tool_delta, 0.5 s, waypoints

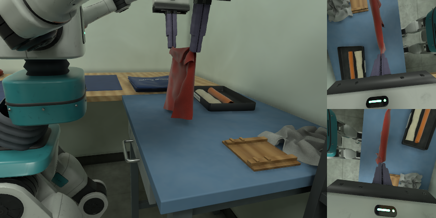R 88 19 610, -5 98 20, 97 0 25, 2. L 31 20 830, 6 98 -21, -97 1 -25, 3. Base. Camera 1087, 1 31 95, 100 -3 0

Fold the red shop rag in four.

R503499497500500500503 L499502496499499500503 B500500500
